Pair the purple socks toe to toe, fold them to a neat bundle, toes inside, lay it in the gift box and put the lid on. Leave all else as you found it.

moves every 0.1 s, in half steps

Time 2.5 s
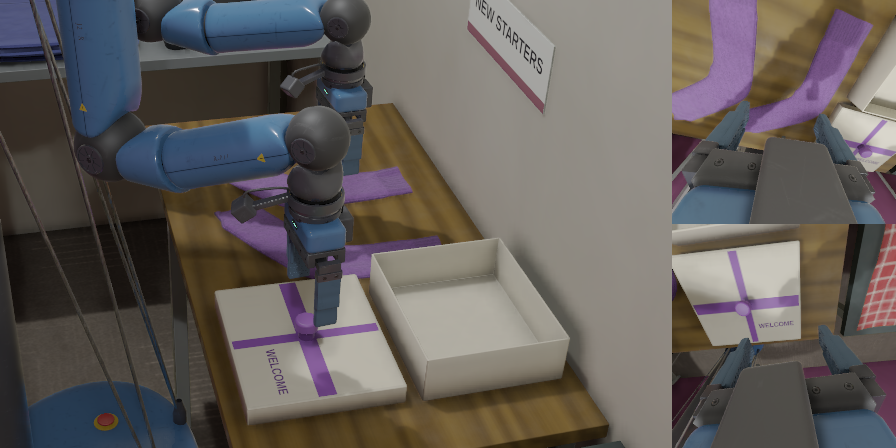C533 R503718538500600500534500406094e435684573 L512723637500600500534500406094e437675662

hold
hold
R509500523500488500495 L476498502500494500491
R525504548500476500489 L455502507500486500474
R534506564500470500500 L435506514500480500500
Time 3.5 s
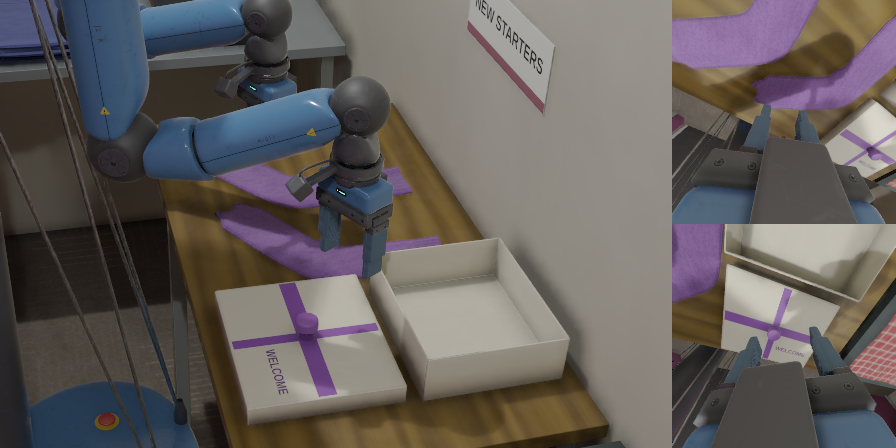C533 R517720565500600500572500431064e440684573 L481725642501600500563500422030e411684670

R539506571500464500500 L431506511500478502500
R539506573500464500494 L453504509500484500500
R539506573502464500500 L476502504
R539506571502464500493
R539506571502466498500 L500500500
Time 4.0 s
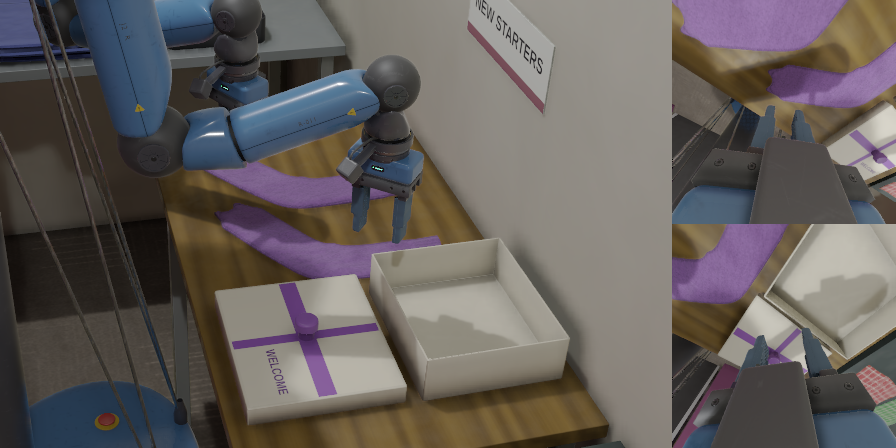C533 R527722585500600500592500460050e450683575 L472725643501600500570499429027e400684674

R537506571502466498494
R537504571500464500500
R537504571500464500493
R537506573502464500500
R537506573502466500494
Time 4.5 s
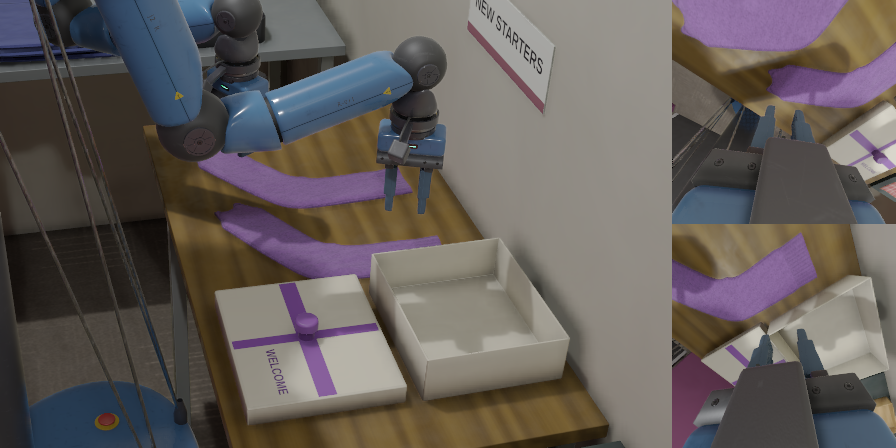C533 R537724603499600500599501490037e462680581 L472725643500600500570500429027e400684674

R537506571500466498500
R538506569500464498495
R534504562502468500500
R527502552502474500500
R516500531
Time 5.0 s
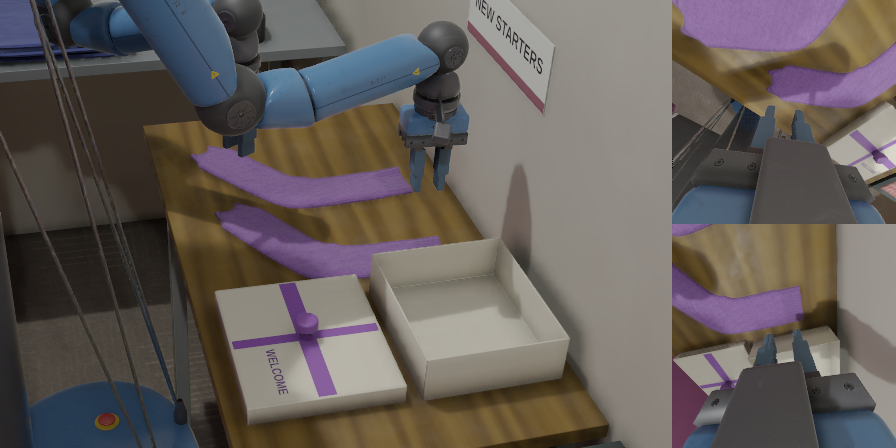C533 R547726622499600500598500522026e473675590 L472725644500600500570500429027e400684674

R505500510500496498500
hold
hold
hold
hold
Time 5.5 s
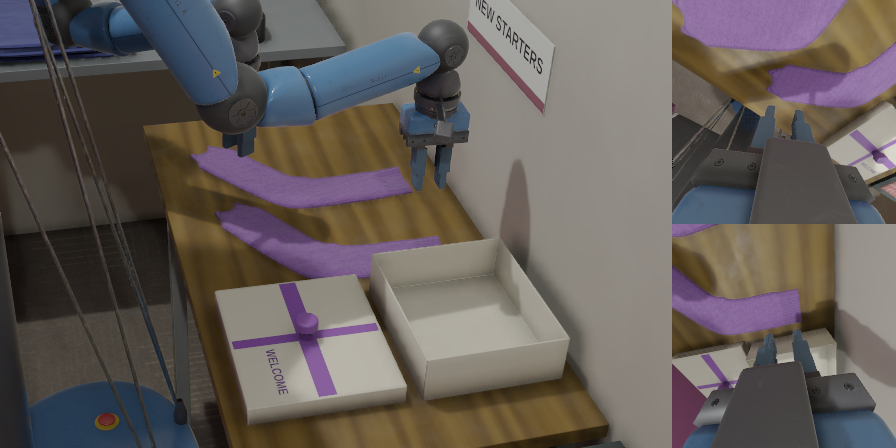C533 R547726622500600500598500522026e474674590 L472725643500600500570500429027e400684674

R500504500 L500504500
R500518500e500518500 L500518500e502518500
R498534498e500536500 L500534500e502536500
R498542498e500544500 L500542500e502544500
R502540500e502540500 L500540500e500542500
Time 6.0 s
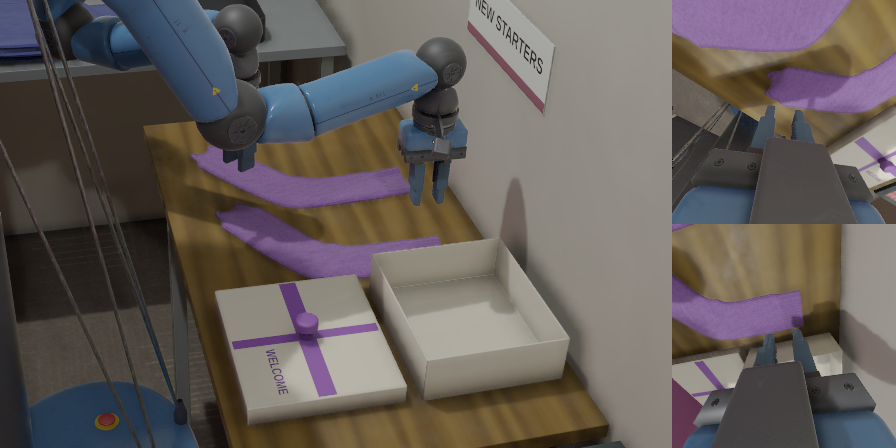C533 R547734622500600500598500522026e474681590 L472733643500600500570500429027e400691674

R500534500e502538500 L500534500e502538500
R500518500e502522500 L500518500e502524498
hold
hold
L498500500
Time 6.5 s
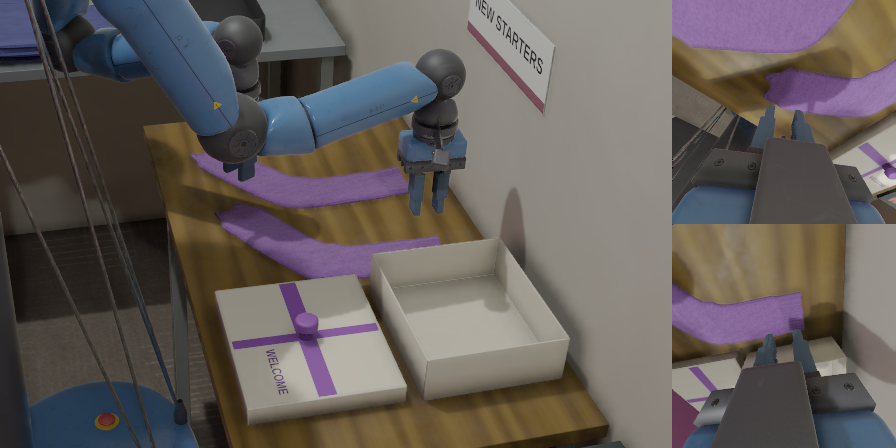C533 R547737622500600500598500522026e474686590 L472737643500600500570500429027e400696674

hold
hold
R502514502 L502514502
R504534504 L504534502
R508556505 L504558504500498502500
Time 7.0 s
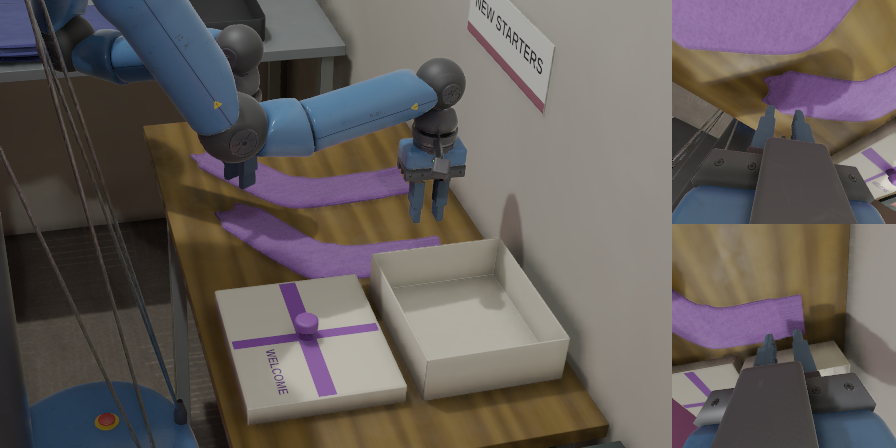C533 R548742622500600500598500522026e474686590 L473742644500600500570500429027e400696675

R512574507500498500500 L506576506
R510574505 L506574504
R506560502500500500500 L502562502
R502544500 L500544502
R500528500 L498528500
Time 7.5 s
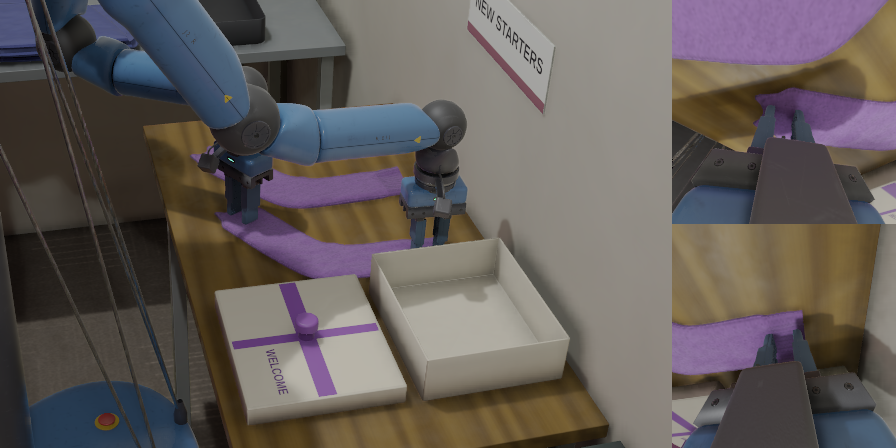C533 R549759623499600500597501523026e478683592 L474759645499600500571500429027e400696675

R498514500 L500514500
hold
hold
hold
L498510500
R498510500500500502490 L498508500500500502490
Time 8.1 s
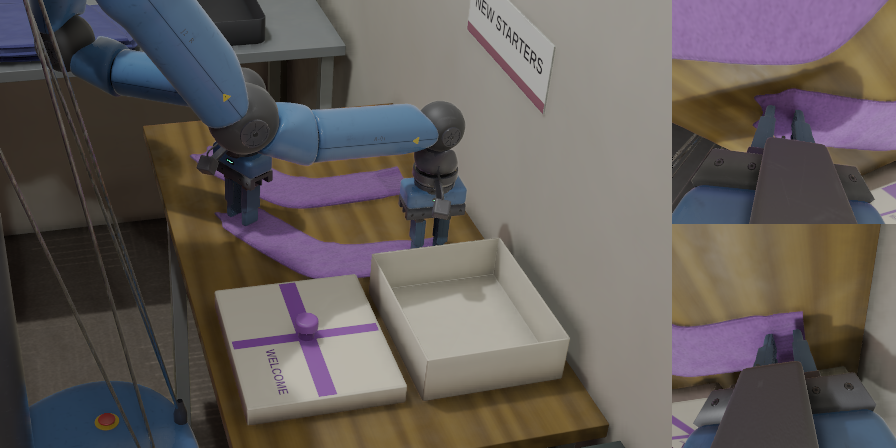C533 R549759623500600500597500523026e478683592 L474759645500600500571500429026e400696675

R498506500500500502490 L498506500500500502490
R496504498500500502490 L500504500500500502490
R494504498 L502504498
R492504497500500500490 L504504496502500500490
R490504497500500500492 L504504494502500500492
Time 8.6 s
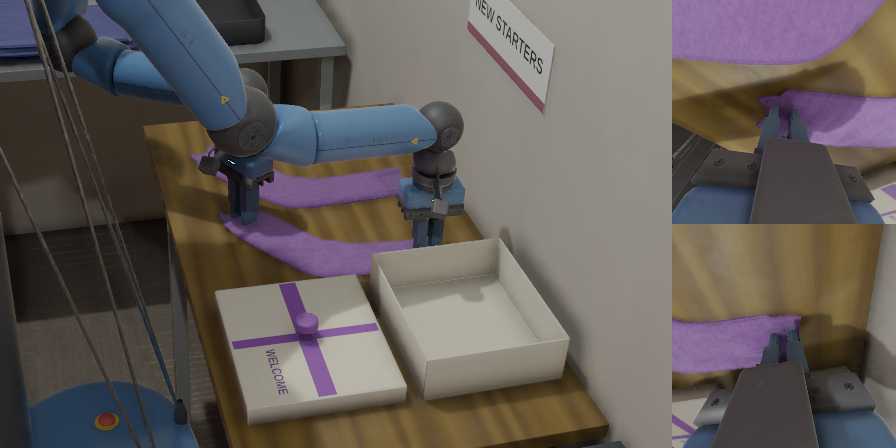C533 R549759623500600500597500523008e477684592 L474759644500600500571500429016e400696674

R490504497500500502493 L504504494500500500492
L502504496500500502495
hold
hold
L500504500
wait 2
L500504500500500500500
hold
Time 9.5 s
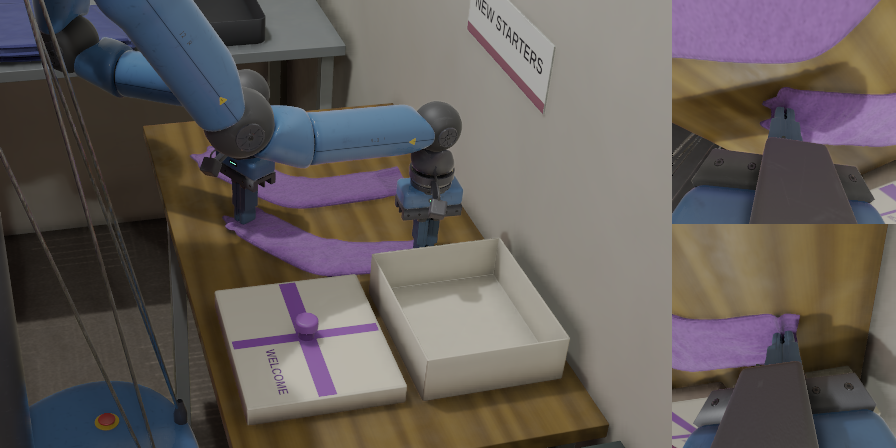C533 R548759623500600500597500523005e476684591 L475759643500600500571500429002e401696674

hold
hold
R500480506 L502480506
R501454516 L503452516
R500426530 L500426528
R495416544 L491416542
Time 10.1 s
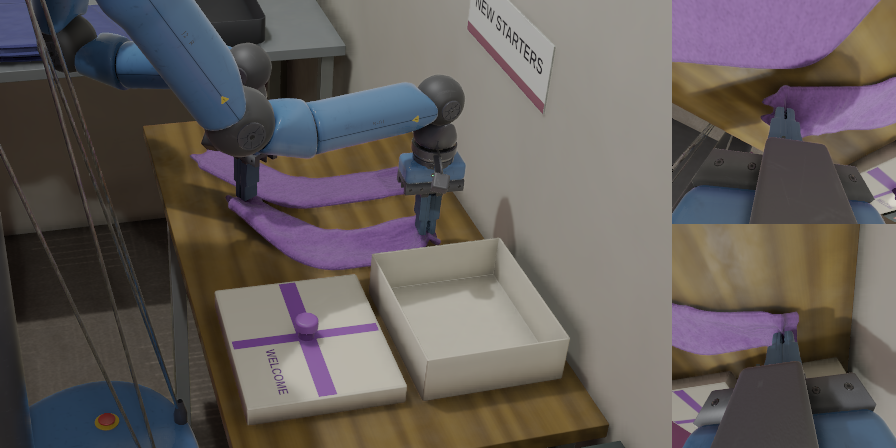C533 R548749626500600500597500523004e476684593 L475749647500600500571500429002e400696674

R480436567500496500500 L476436559500498500500
R466464588500494500500 L463464574500494500500
R459484598500494500500 L457486581500492500500
R457496599500494500500 L452498583500494500500
R455502599500494500500 L452502583502494500500
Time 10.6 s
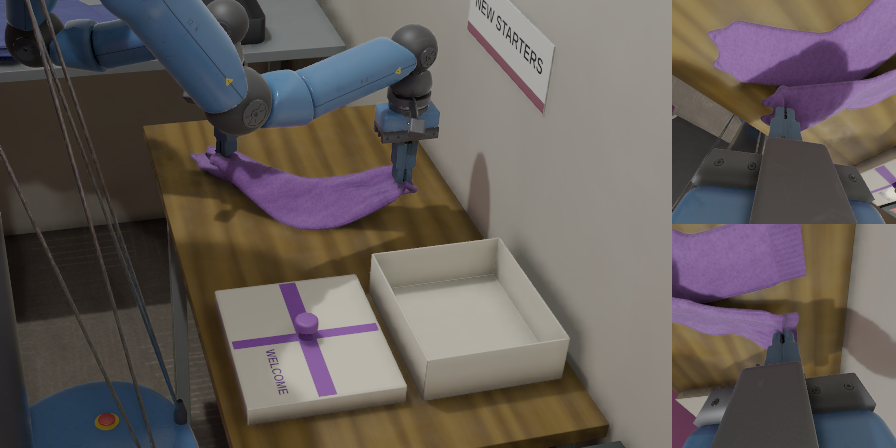C533 R538740653500600500596500528004e475682602 L464740669500600499574499433002e387695676

R460506596500494500500 L457508581502494500500
R472522582500494500500 L471524574502496500500
R489540569 L486540565
R500552556 L498550554
R507554545 L505556544
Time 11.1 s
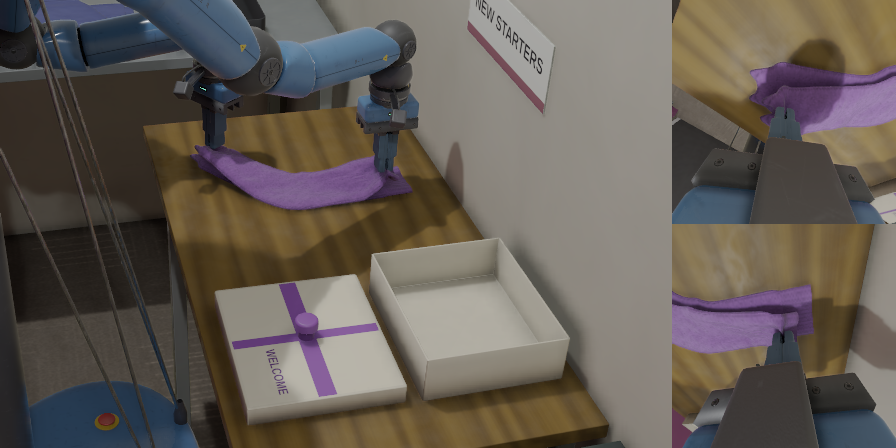C533 R533750673500600499595500531004e478673616 L459749687500600500576500435002e380694672

R506548530504500498500 L508550533
R505538518509500493538 L505540520500498500540
R503524510 L499522510
R506508504 L494506506
R506498502502500498500 L494500504
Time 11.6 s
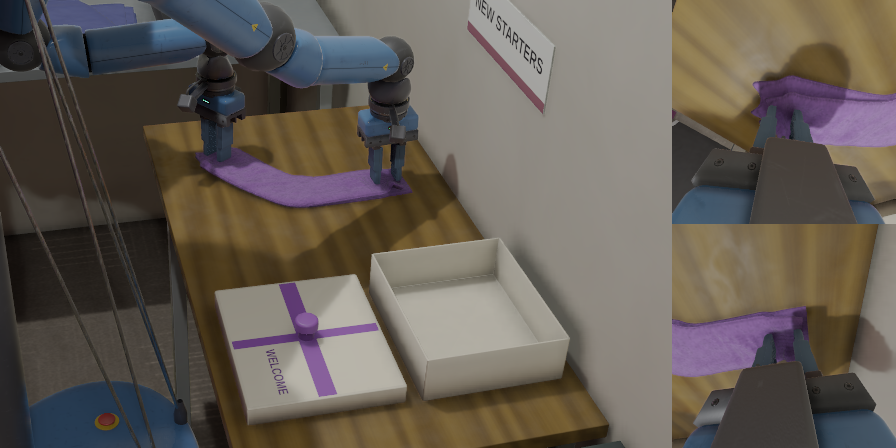C533 R535757677503600503595496531035e482666622 L459757691500600499577500436030e382694670

R502500498
hold
hold
hold
hold
R494484500500508502500 L498480502
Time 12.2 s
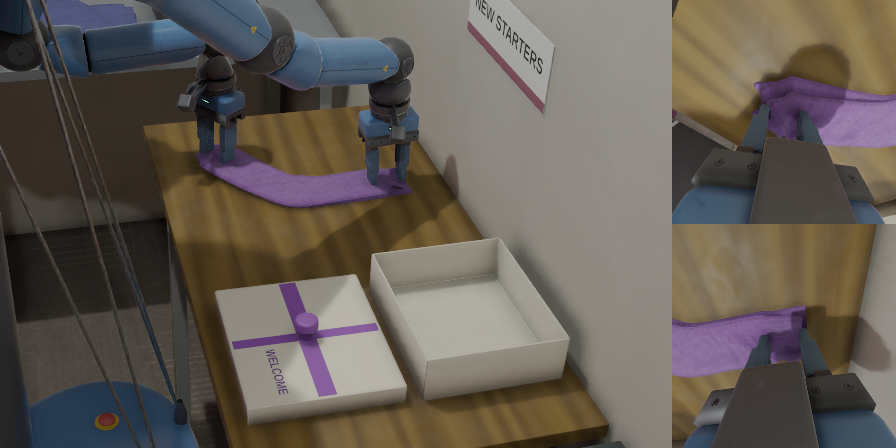C533 R535757677504600504595495531042e482667621 L459757691500600500576500436042e382694670

R490466497498516502500 L496462506498500498517
R486454495498522502500 L489464511495500492500
R482448495498526504500 L483474517491500487500
R480444495498526504500 L487486511
R482444495498526504500 L496494504498502496500
